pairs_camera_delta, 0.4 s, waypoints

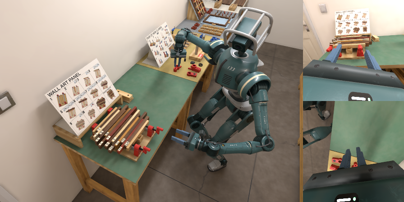R 193 -273 1525, -1 73 68, -100 3 -4, 18. L 136 188 1125, -90 -31 32, 42 -36 83, 70. Base. Camera 1059, 1 -73 -68

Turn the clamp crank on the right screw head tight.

done
